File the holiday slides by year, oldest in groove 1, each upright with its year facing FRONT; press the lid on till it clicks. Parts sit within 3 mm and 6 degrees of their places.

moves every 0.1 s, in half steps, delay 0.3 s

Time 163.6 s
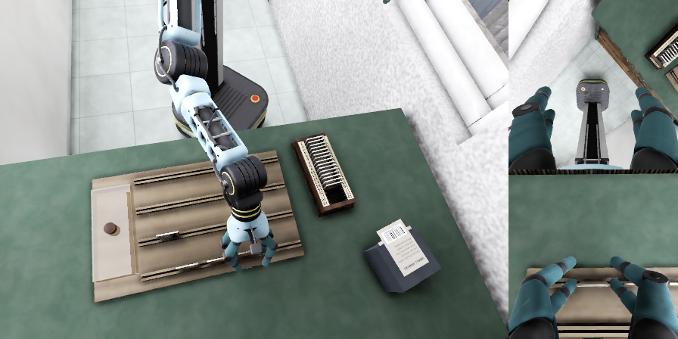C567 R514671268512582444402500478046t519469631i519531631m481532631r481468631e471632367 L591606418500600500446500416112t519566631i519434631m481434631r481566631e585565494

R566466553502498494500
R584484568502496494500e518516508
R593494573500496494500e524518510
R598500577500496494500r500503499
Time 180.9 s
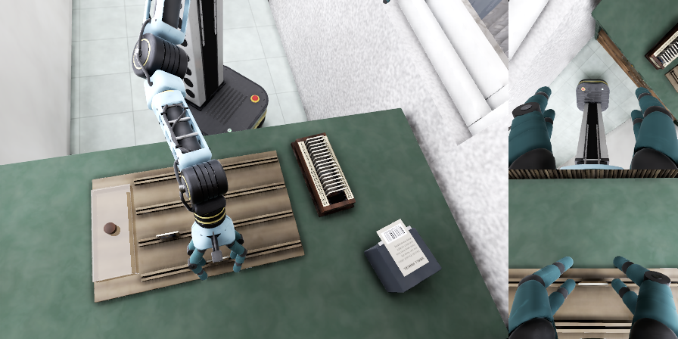C567 R497669264513582444402500478055t519465631i519536631m481535631r481465631e461629366 L591606418500600500446500416112t519566631i519434631m481434631r481566631e585565494

R499510504
R499518502498502499500
R499522502
R499522504t500504500i500496500m500496500r500504500
R501516504i500495500m500495500r500505500
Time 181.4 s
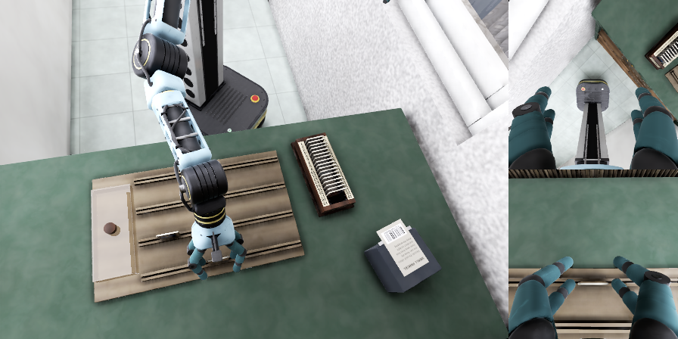C567 R497670264513582444402500478055t519465631i519536631m481535631r481465631e461629366 L591606418500600500446500416112t519566631i519434631m481434631r481566631e585565494

R501510504i500496500m500496500r500503500
Rt500503500i500495500m500495500r500505500
Rt500501500i500499500m500499500r500501500
Rm500499500
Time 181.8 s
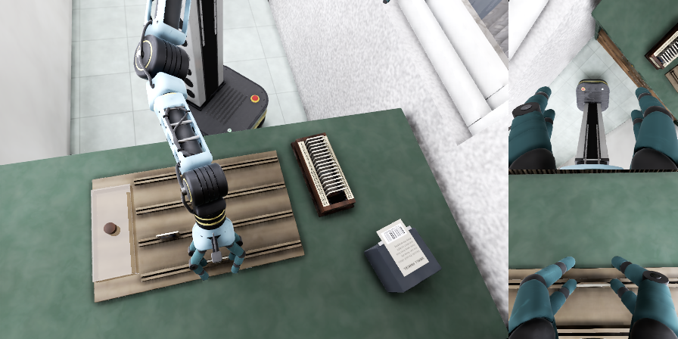C567 R497673264512582444402500479048t519468631i519532631m481532631r481468631e462630367 L591606418500600500446500416112t519566631i519434631m481434631r481566631e585565494

hold
Rr500501501
hold
Rr500502501
R499498504m500498500r500502500
R499490504
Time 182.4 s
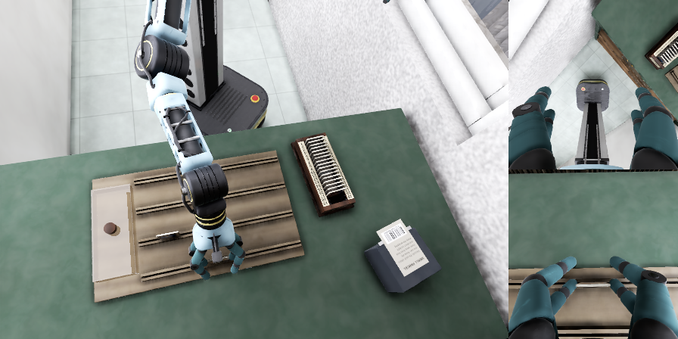C567 R497674264513582444402500479045t519469631i519531631m481532631r481468631e462631367 L591606418500600500446500416112t519566631i519434631m481434631r481566631e585565494

R499478502r500502499
R501454503
R502434505
R513426511
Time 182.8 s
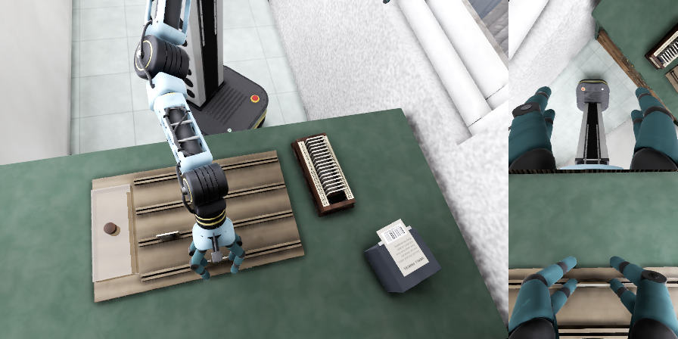C567 R497673264512582444402500479045t519469631i519531631m481532631r481468632e462631367 L591606418500600500446500416112t519566631i519434631m481434631r481566631e585565494

R527430520m500497500r500503500
R556450534501498498500
R585470549502496494500
R604486560502496494500r500503499
